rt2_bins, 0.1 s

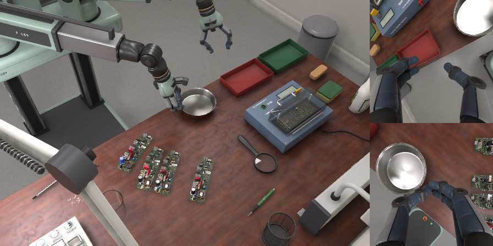R 594 256 103, 27 26 -93, 68 -73 -1, 0, tips 0 -8 144, 12 3 144, -12 10 147. L 496 527 180, 38 15 -91, -51 -79 -34, 50, tips 0 34 146, 12 -33 147, -12 -33 147. Camera 1271 -249 1071, -49 38 -79, 61 79 1

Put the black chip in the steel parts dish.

0 126 140 127 130 125 130 255 128 128 128 128 128 128 128 128 128 128 128 128 128 128 128 154 128 128 128 128 128 128 128 128 128
